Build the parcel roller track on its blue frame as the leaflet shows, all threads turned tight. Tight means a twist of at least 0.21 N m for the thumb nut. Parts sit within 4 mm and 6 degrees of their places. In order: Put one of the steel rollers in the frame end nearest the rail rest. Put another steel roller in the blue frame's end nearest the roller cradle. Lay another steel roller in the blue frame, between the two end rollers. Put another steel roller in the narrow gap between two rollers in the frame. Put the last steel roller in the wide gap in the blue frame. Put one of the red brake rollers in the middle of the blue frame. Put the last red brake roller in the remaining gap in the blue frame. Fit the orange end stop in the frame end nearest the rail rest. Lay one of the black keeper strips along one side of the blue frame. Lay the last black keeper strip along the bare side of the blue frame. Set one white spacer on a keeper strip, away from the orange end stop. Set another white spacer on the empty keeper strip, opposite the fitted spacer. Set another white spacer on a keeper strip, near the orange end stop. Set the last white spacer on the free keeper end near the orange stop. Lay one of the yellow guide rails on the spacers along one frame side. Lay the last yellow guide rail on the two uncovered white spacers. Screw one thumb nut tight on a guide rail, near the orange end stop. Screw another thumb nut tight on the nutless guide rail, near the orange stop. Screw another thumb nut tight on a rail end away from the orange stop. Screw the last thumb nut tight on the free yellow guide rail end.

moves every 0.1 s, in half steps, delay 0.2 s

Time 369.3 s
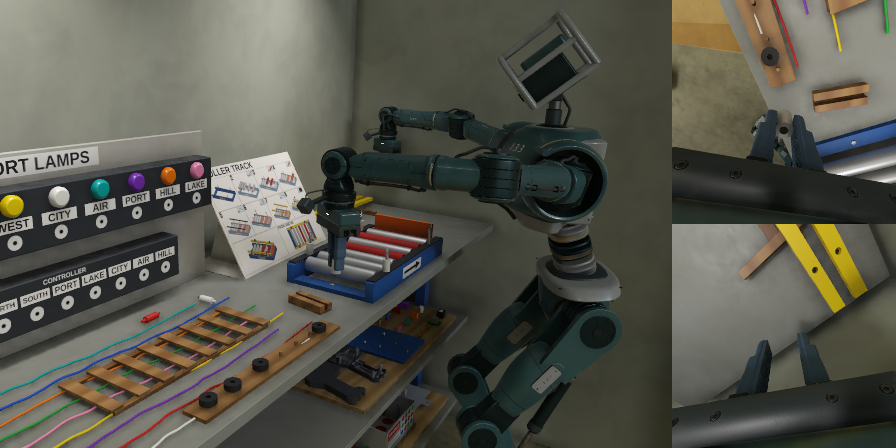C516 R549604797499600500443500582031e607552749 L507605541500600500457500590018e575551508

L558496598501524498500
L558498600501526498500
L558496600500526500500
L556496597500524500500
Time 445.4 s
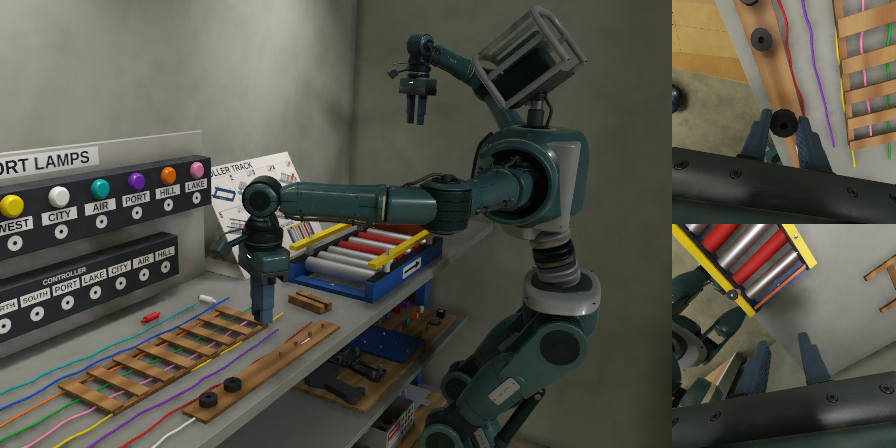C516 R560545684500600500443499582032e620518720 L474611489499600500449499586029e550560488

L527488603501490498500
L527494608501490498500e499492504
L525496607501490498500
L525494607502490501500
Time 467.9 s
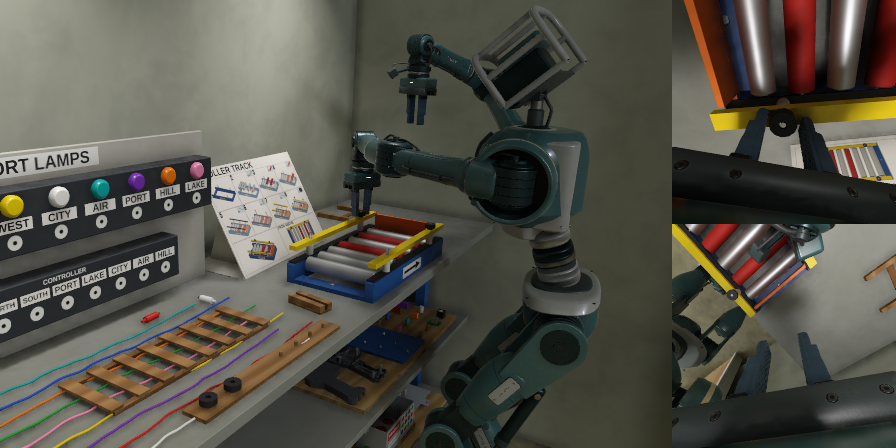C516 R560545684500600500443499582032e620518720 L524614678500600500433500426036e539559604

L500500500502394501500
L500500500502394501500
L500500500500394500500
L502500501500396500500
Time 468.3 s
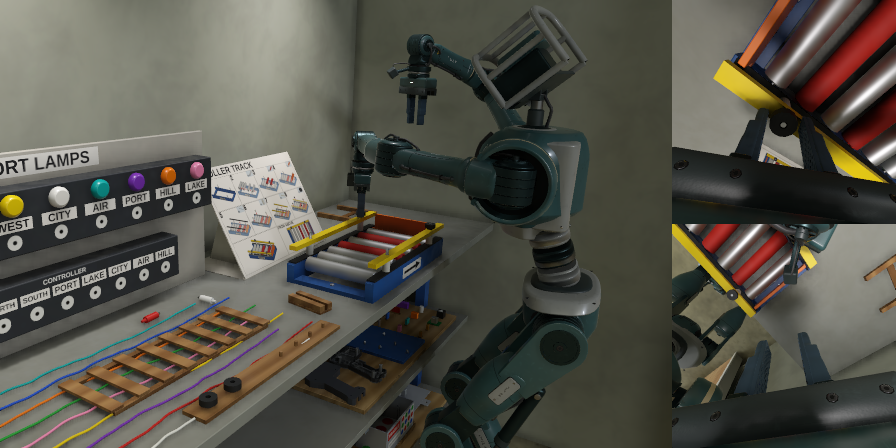C516 R560545684500600500443499582032e620518720 L524614678500600500504500400036e539559604

L502500501500396500500
L498500499500394500500
L498500499500396500500
L500500500500396500500
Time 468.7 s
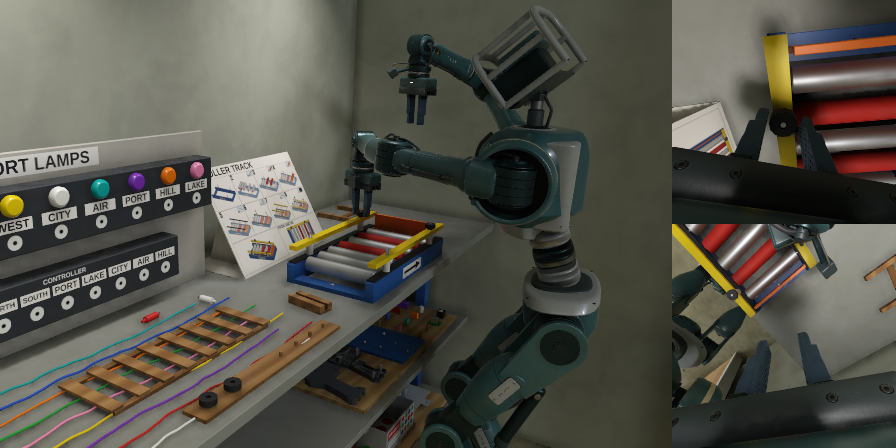C516 R560545684500600500443499582032e620518720 L524614678500600500573500432036e538558604

L500500500500394500500
L500500500500394500500
L500500500500394500500
L500500500499394502500
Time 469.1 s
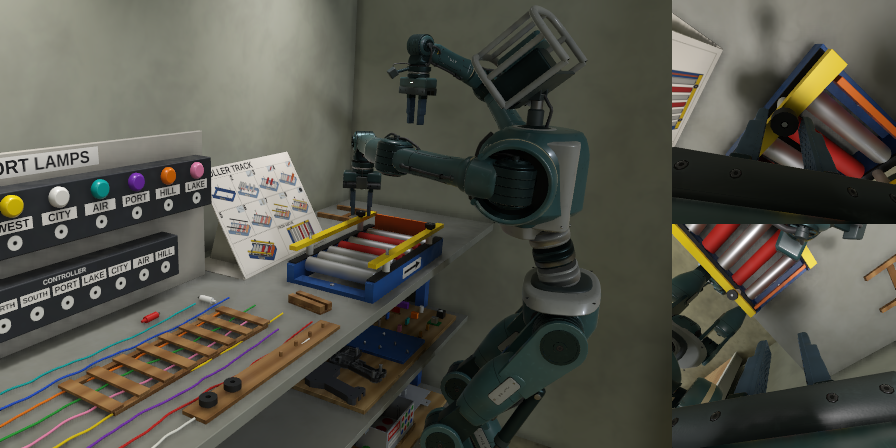C516 R560545684500600500443499582032e620518720 L524614678500600500600500503036e539558604

L500500500499396502500
L502498501500396500500
L500500500500402500479
L500500500500436500500
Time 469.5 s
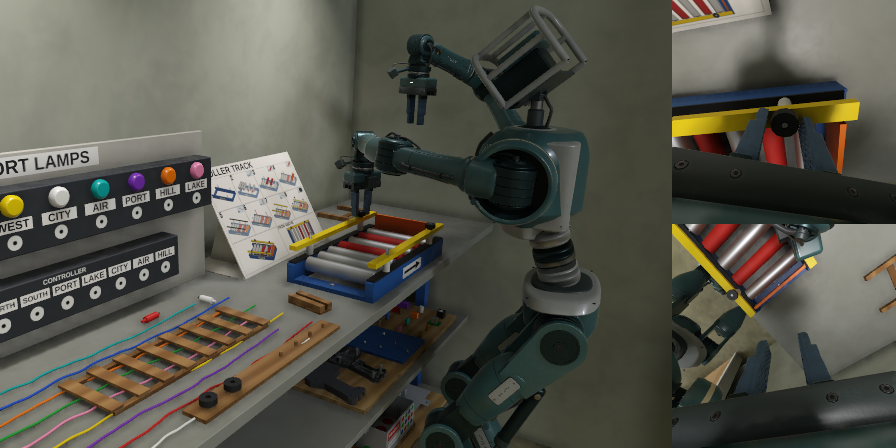C516 R560545684500600500443499582032e620518720 L524614678500600500570500572036e539558604

L500500500500480500500
L498500499500532500500
L498500499500574500500
L498500499500594500500
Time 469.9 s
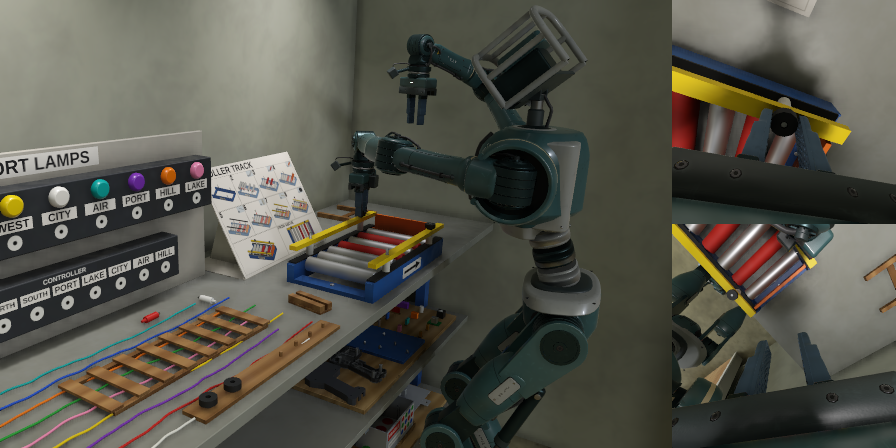C516 R560545684500600500443499582032e620518720 L525614678500600500541500591028e539557604

L498500499500598500500
L498500499500598500500
L498500499500598500500
L498500499500598500500
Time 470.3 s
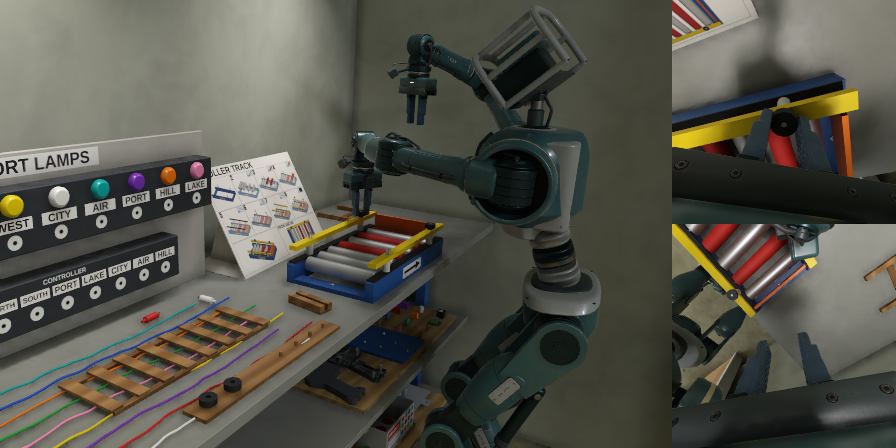C516 R560545684499600500443499582032e620518720 L524614678500600500589500545028e539558604

L500500500500598500500
L500500500500598500500
L500500500500598500500
L500500500500596500500
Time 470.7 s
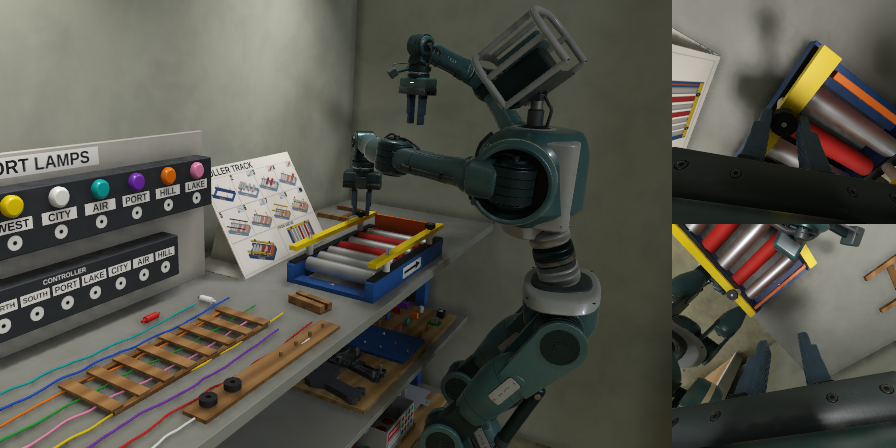C516 R560545684500600500443499582032e620518720 L524614678500600500597500474028e538558604

L500500500500596500500
L500500500500598500500
L501500498500596500500
L501500498500586500500
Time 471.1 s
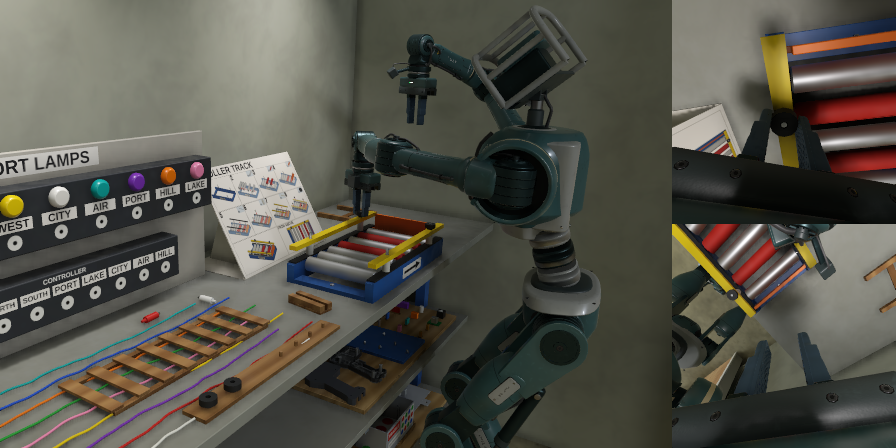C516 R560545684500600500443499582032e620518720 L524614678500600500556500417028e538558604

L501500498498574499500
L501500498500570500500
L501500498500564500500
L501500498498540499500
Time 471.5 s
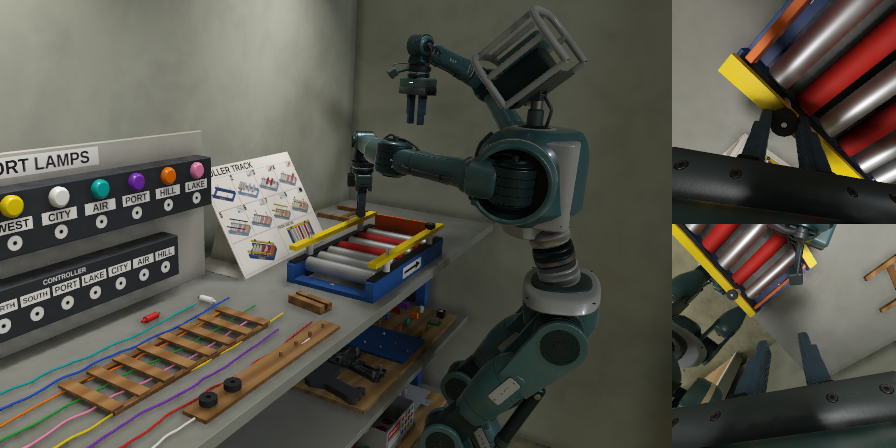C516 R560545684500600500443499582032e620518720 L524614678500600500499500400028e538559604

hold
hold
hold
L501500498500518500500
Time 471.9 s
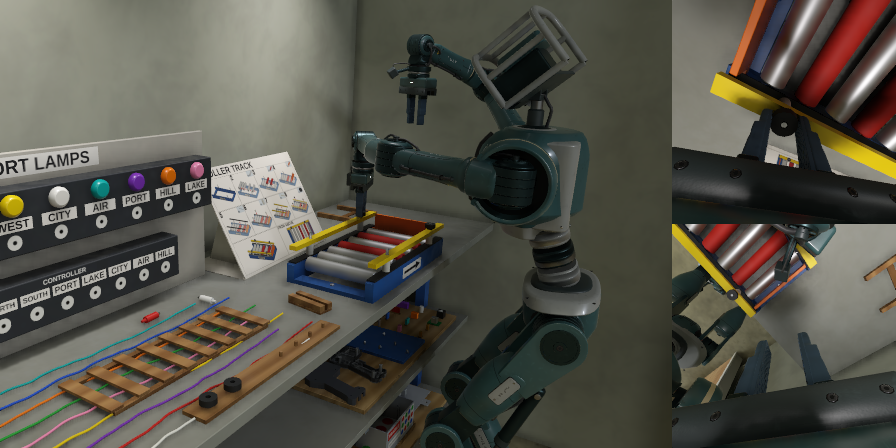C516 R560545684500600500443499582032e620518720 L524614678500600500475500403028e539559604

L501500498500536500500
L501500498500542500500
L501500498500540500500
L501500498500528500500
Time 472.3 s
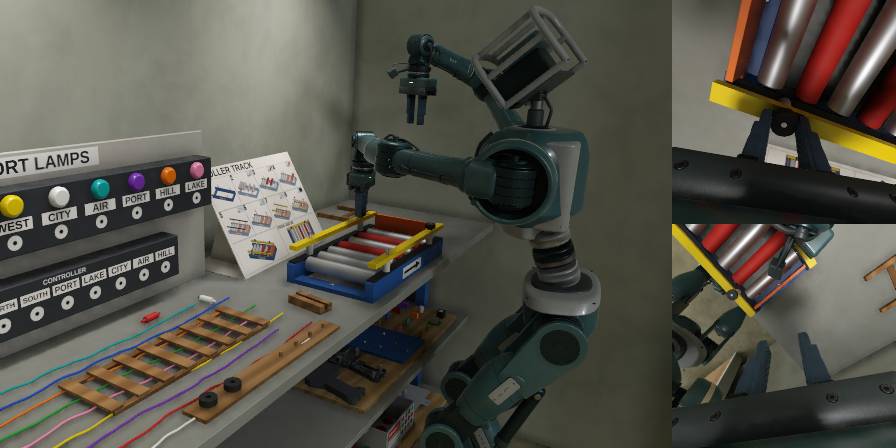C516 R560545684500600500443499582032e620518720 L524614678500600500460500408028e538559604

hold
hold
L500500500500500500500
hold
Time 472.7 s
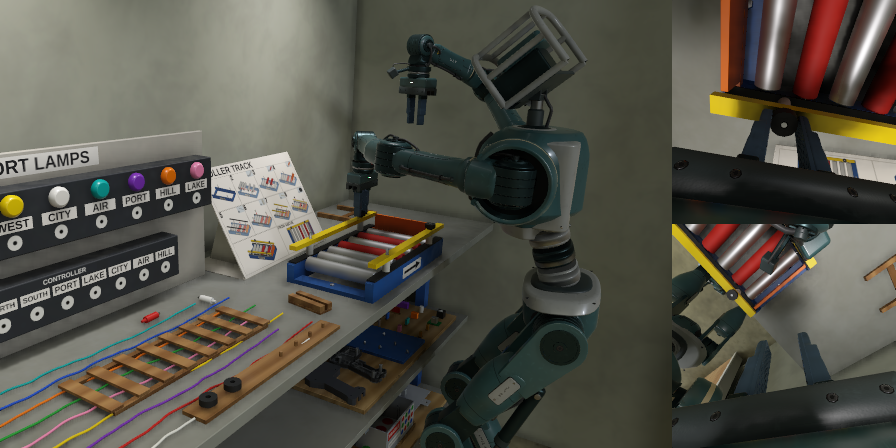C516 R560545684500600500443499582032e620518720 L524614678500600501447500415028e538559604

hold
hold
L500500500500500500512
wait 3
L500498500500500500504
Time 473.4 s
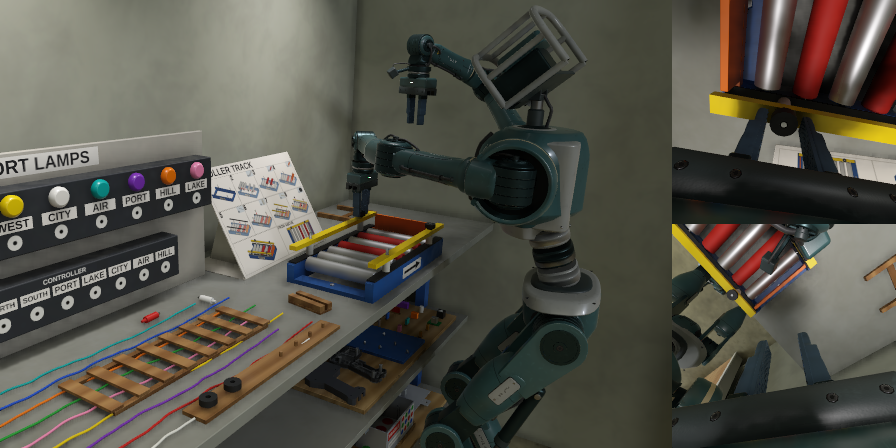C516 R560545684500600500443499582032e620518720 L524614678500600500447500415040e538559604

L498478493500496500500
L495452483500488500500
L489454460500472500500
L481476436500454500500
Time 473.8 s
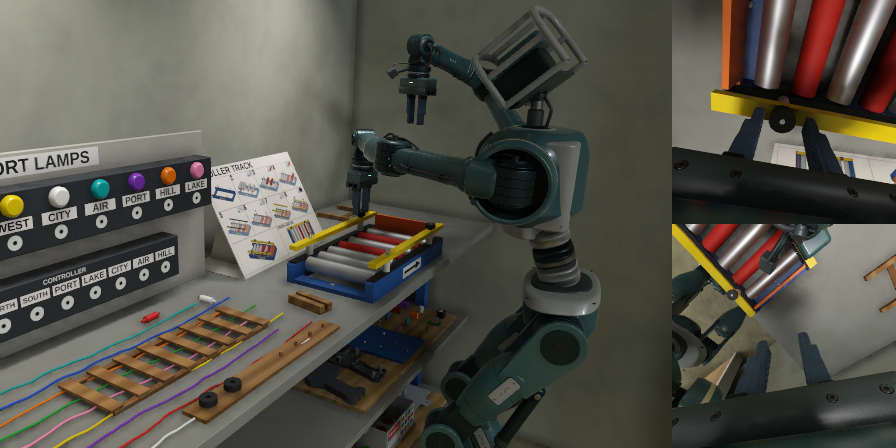C516 R560545684500600500443499582032e620518720 L524611677500600501449500414044e538558603

L475492416500440500500
L474498408500432500500
L473498403500430500500
L473498403499430497500
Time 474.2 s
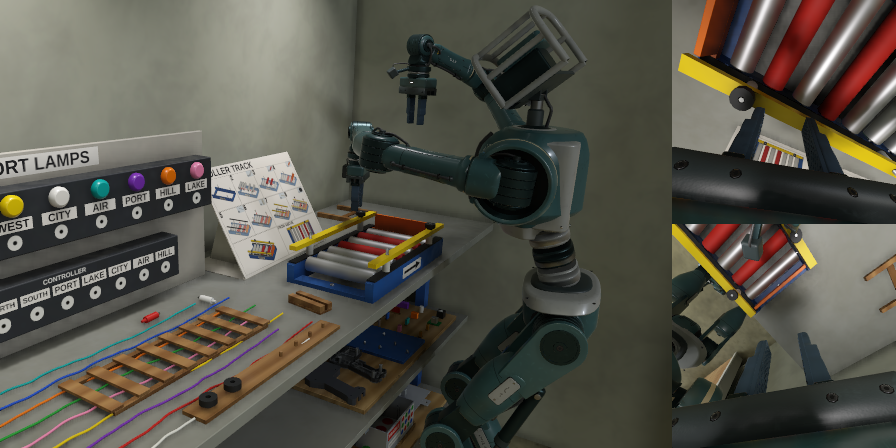C516 R560545684500600500443499582032e620518720 L520606662499600501483500401044e529554590

L473500403499430497500
L473500403498430499500
L473498403500430500500
L473498403500430500500
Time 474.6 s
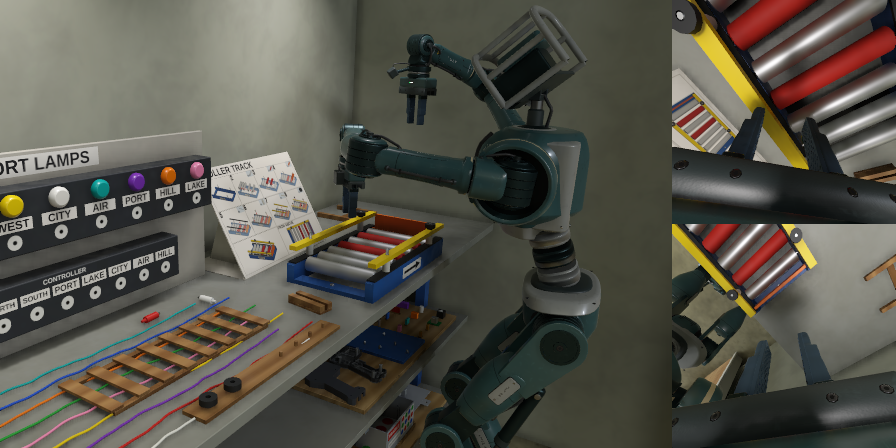C516 R560545684500600500443499582032e620518720 L514606642499600500534501406044e520553569

L473500403498430499500
L473500405498432499500
L473500405500432500500
L471498402500430500500
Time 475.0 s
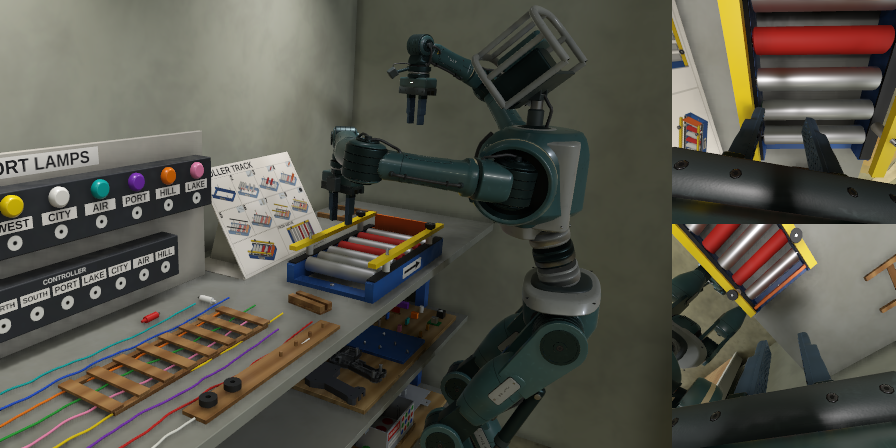C516 R560545684500600500443499582032e620518720 L508605621499600500576501435044e518552548

L471498402500430500500e521498414
L473498403500430500500e525496420
L473498403500430500500e529500421
L473500405499432497500e530504430
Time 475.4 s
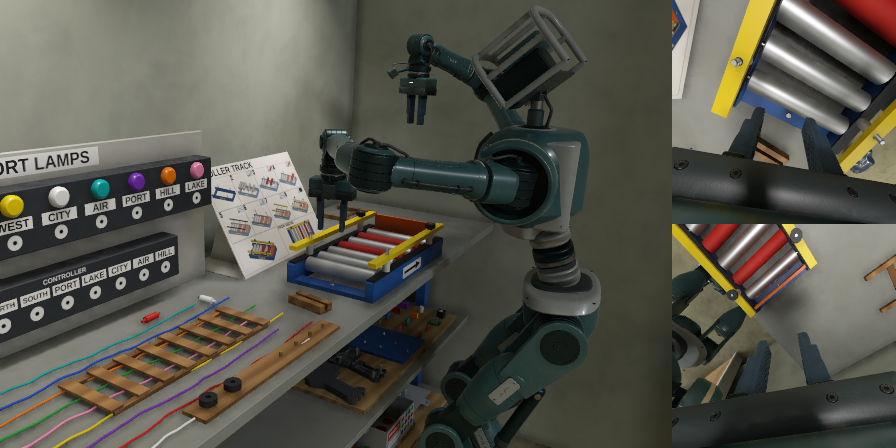C516 R560545684500600500443499582032e620518720 L502605600499600500598501482044e521553529

L473500405499432497500e532506435
L473500403500430500500e535504438
L473498403499430502500
L473498403500432500500
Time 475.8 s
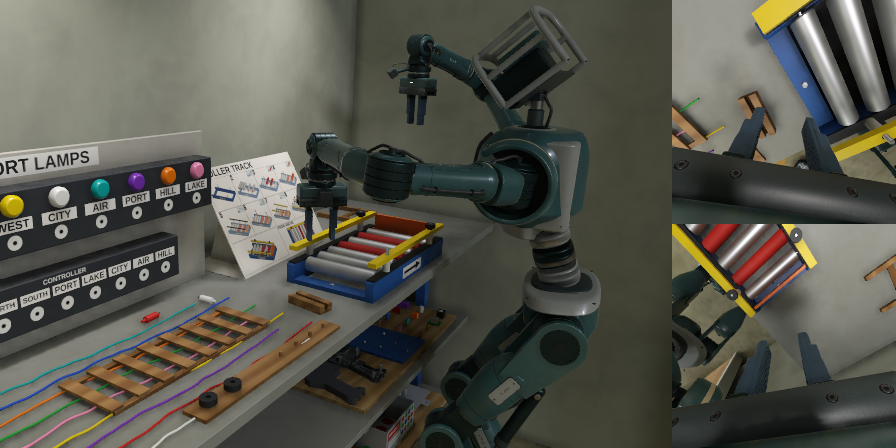C516 R560545684500600500443500582032e620518720 L496605579500600500594500533044e528553513

L473500405498432499500
L473500405498430499500
L473498403500432500500
L473498403500432500500
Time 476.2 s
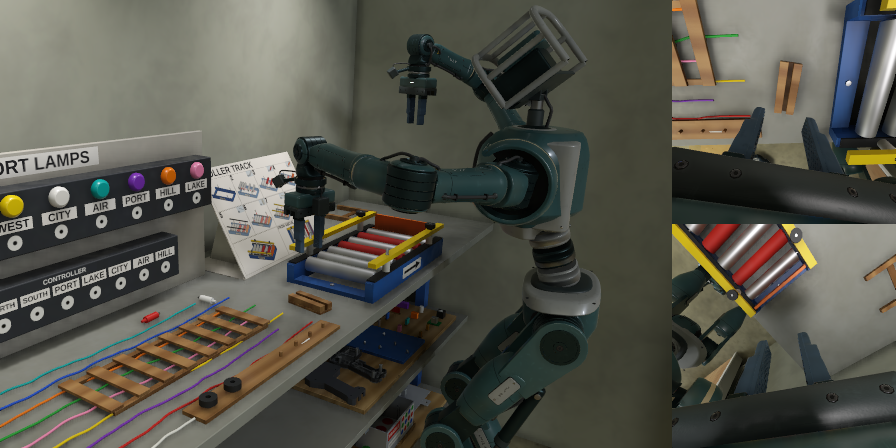C516 R560545684500600500443499582032e620518720 L490605559500600500565500576044e536555501

L475500410500436500500
L478500420497442501500
L483500436497454501500
L487498455500468500500
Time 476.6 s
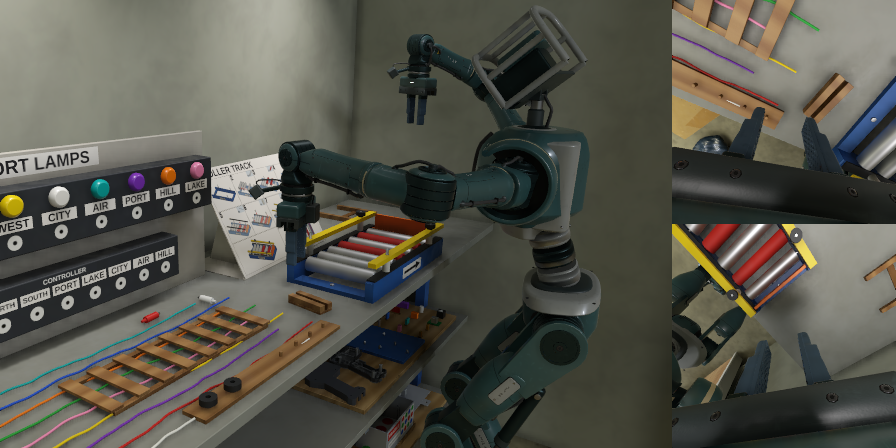C516 R560545684499600500443499582032e620518720 L485604539500600501522499598044e544557493

L492500474500482500500
L497500490
hold
hold
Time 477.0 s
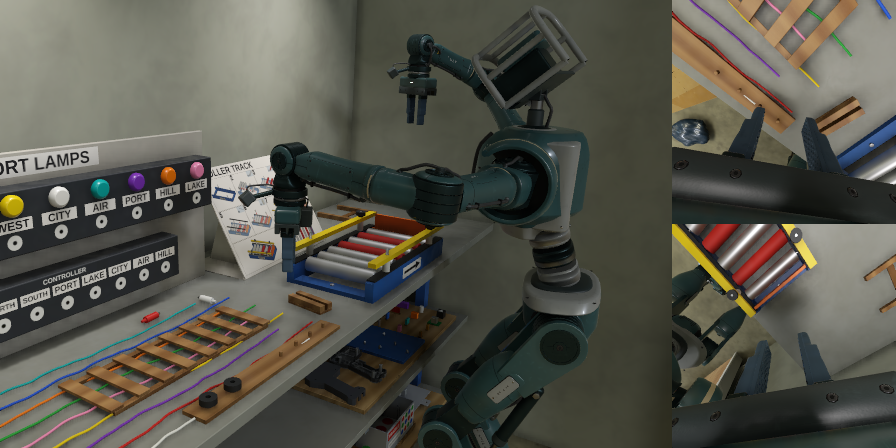C516 R560545684500600500443499582032e620518720 L482604530500600500501500600044e546557491

L499500502500500500500
hold
B500502500
B500508500
B499515500
B499521499
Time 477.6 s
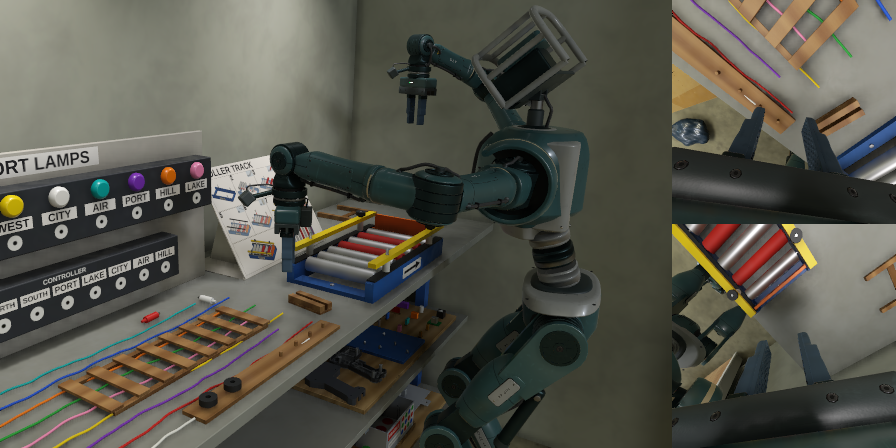C516 R560545684499600500443499582032e620518720 L482604530500600500501500600044e546557491

B499526499
B498530499
B498533499
B498534499
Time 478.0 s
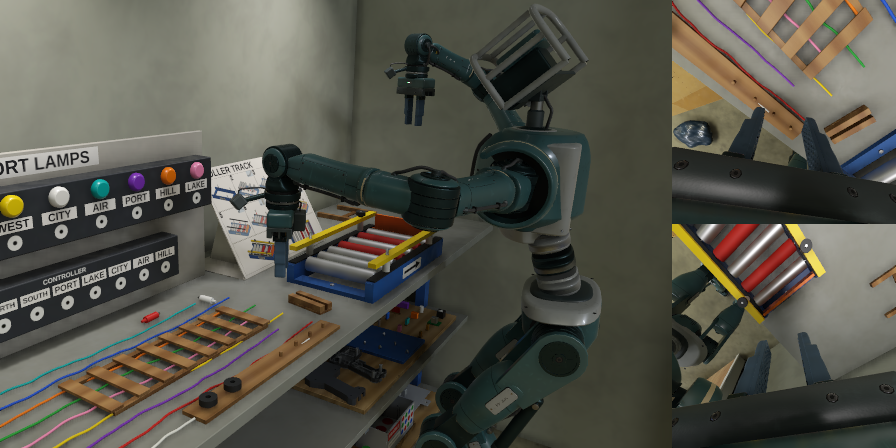C516 R557545675499600500443499582032e618518712 L479604521500600500501500600044e543557483

B498535499
B498534500
B499532500
B499528499
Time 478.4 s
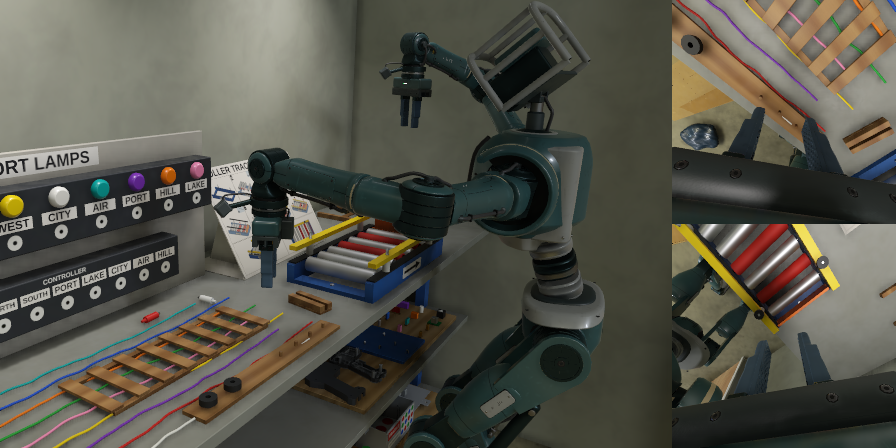C516 R553545661500600500443499582032e614518698 L474604507500600500501500600044e539557470

B499524499
B499519499
B499513500
hold
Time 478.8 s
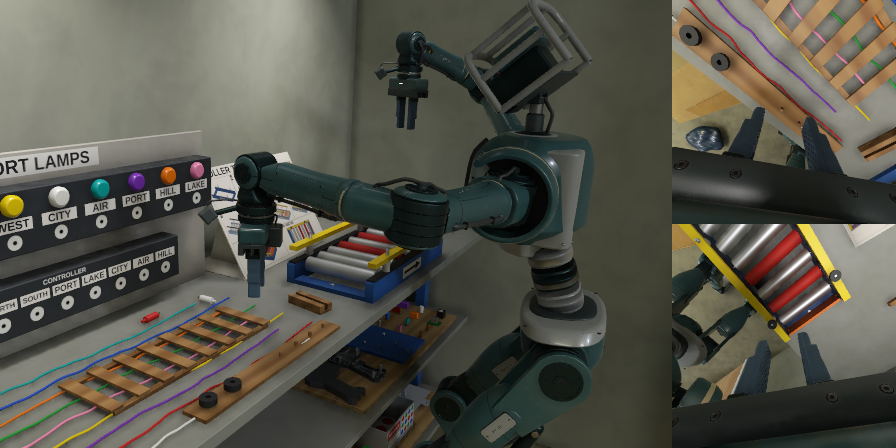C516 R549545649500600500443499582032e610518686 L470604496500600500501500600044e534557458

hold
hold
hold
hold
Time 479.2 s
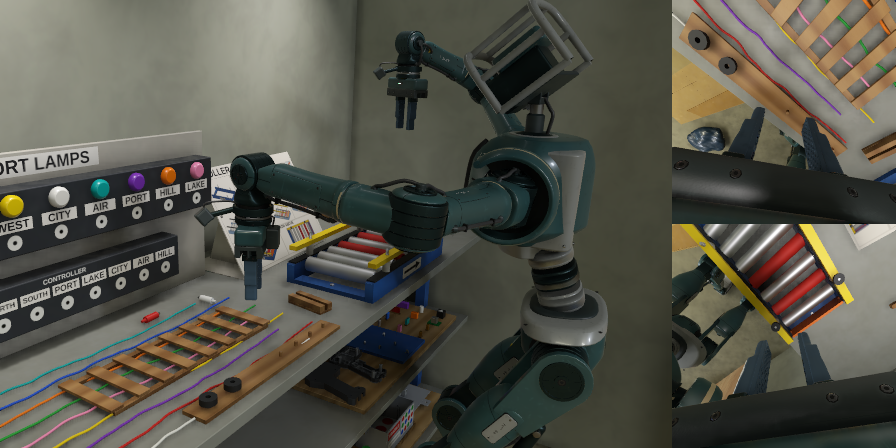C516 R549545648500600500443499582032e609518683 L470604495500600500501500600044e533557455

hold
hold
L494504470
L488512438
L486528416
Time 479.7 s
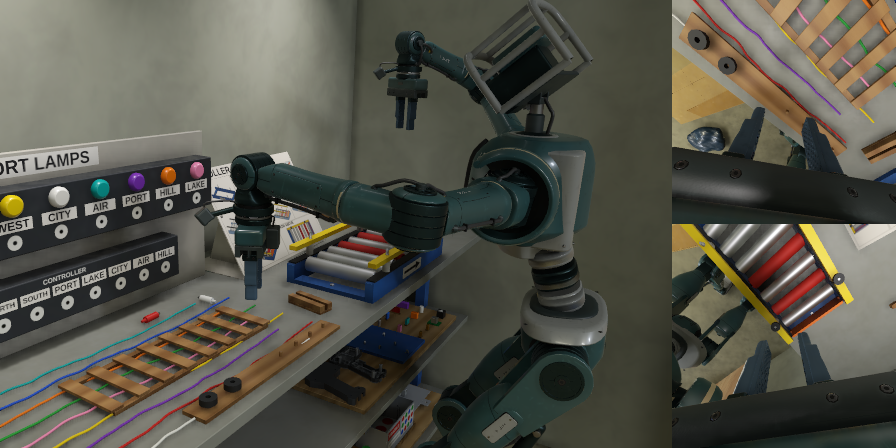C516 R549545647500600500443499582032e609518683 L470604495500600500501500600044e534557455

L484544414
L486564422
L488576438
L491576454
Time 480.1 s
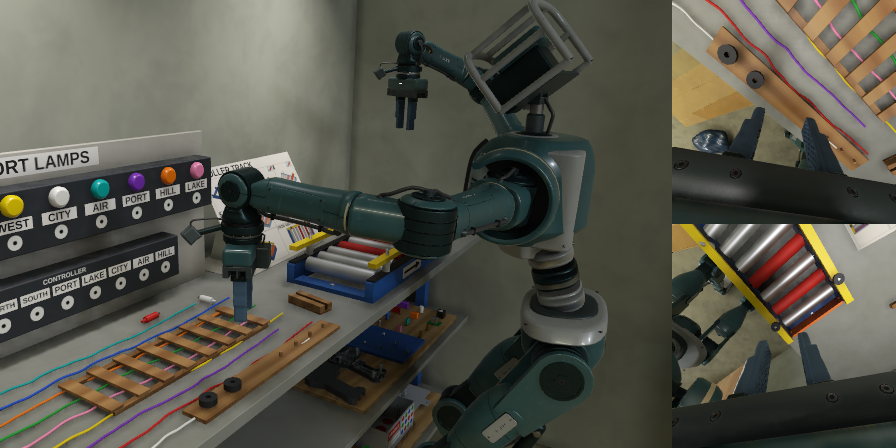C516 R549545647499600500443499582032e609518683 L467610479500600501501499600044e537559452

L494566468
L497538486
hold
hold
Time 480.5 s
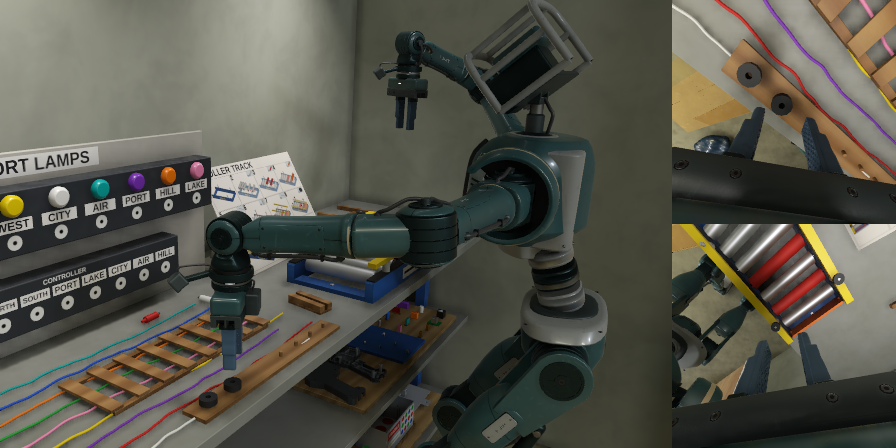C516 R549545647499600500443499582032e609518683 L465625468500600501501499600044e538562451

hold
L500520500
L500538500
L500544500
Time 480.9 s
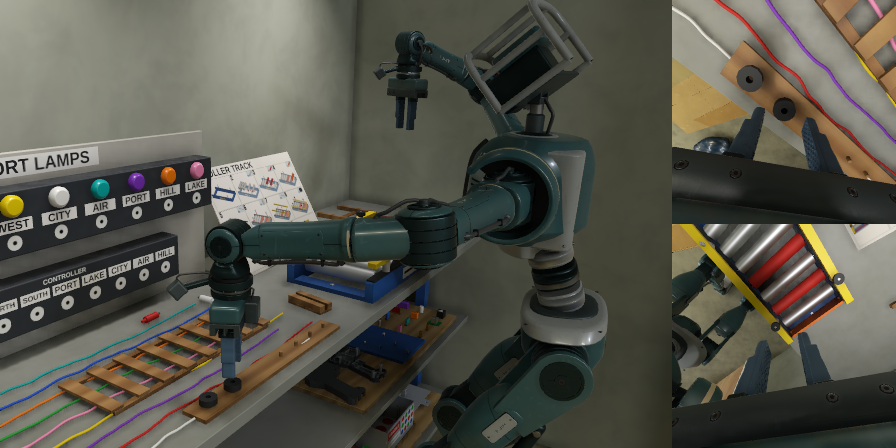C516 R549545647500600500443499582032e609518683 L464627468500600500501500600044e537562452

L499536502
L501522503
hold
hold
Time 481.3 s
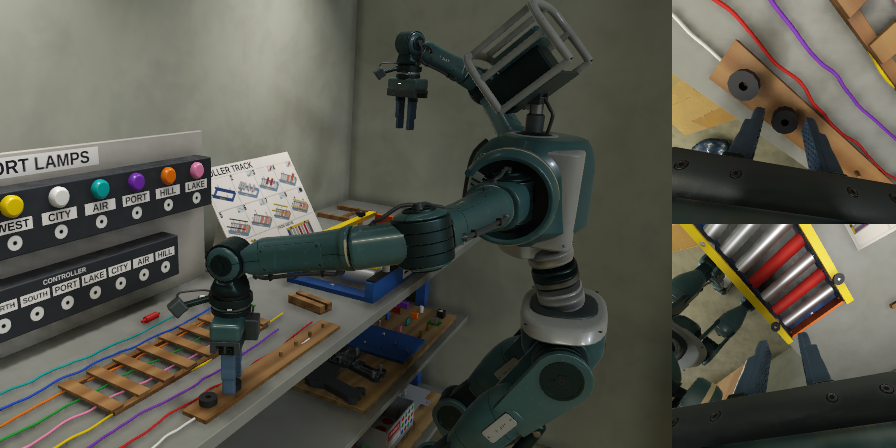C516 R549545647500600500443499582032e609518683 L464635468500600501501499600044e536564452

L501500498500498500472
hold
L500500500
hold
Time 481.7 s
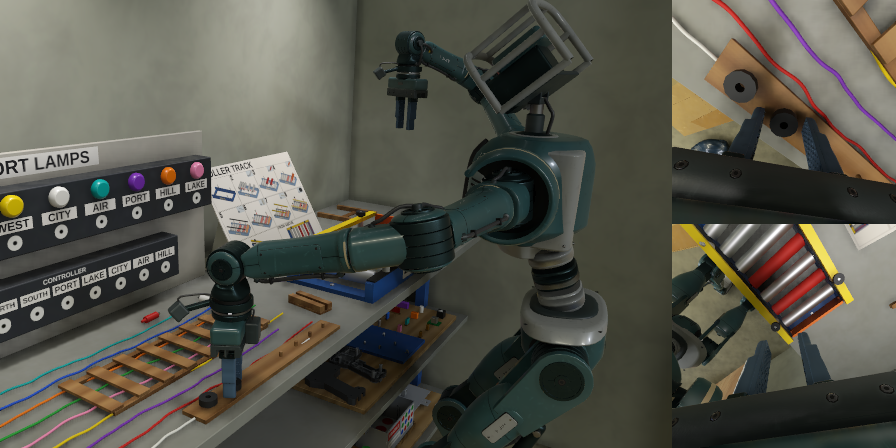C516 R549545647500600500443499582032e609518683 L465636468500600501501499600041e536564452

hold
hold
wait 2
L500466500
L500432500
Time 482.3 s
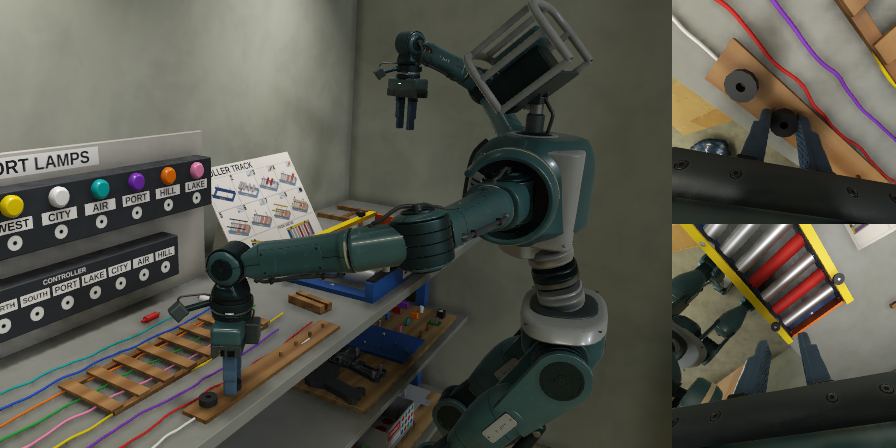C516 R549545647500600500443499582032e609518683 L465636468500600501500499600029e536564452

L500406500
L503400503
L515402524500496500500
L528416546498494499500
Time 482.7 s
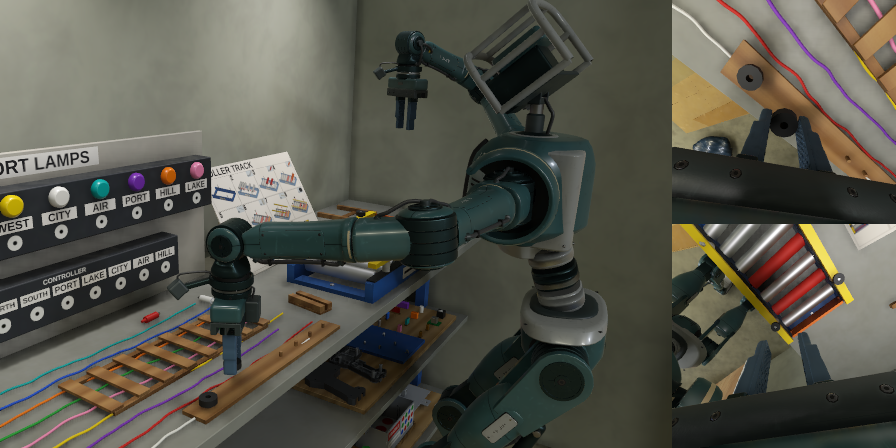C516 R549545647500600500443499582032e609518683 L464624468499600500500500600029e538562451

L541444570498490499500
L550470586501488498500e510490495
L556486593503486499500
L557490595503486499500
